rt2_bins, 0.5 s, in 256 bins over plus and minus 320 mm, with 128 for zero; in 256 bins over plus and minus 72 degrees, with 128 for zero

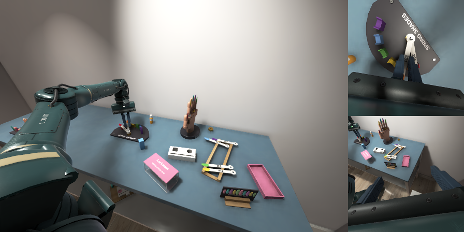R 285 -283 355, 60 57 -56, 74 -66 12, 110. L 430 588 41, -14 -19 -97, -81 58 0, 10. Base. Head 35 31. Camera 103 52 439, 70 49 -51, 57 -82 0

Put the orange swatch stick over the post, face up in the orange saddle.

0 128 128 128 128 128 128 0 128 128 126 129 128 128 197 128 128 128 128 128
